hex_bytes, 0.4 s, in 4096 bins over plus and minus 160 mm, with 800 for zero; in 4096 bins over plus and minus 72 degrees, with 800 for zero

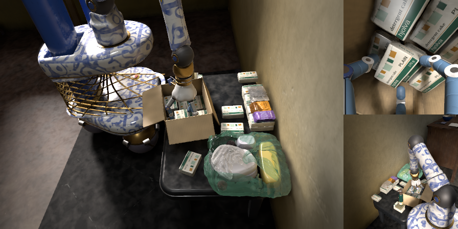R -44 722 694, -7 98 -17, 99 9 9, 78, tips 0 -51 147, 38 23 146, -38 23 146. Base. Camera 777, -10 71 70, 99 13 0

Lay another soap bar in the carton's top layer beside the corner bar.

8007B17A99BF80680399280086C7F27A07BE7E485D7D27E5800800800
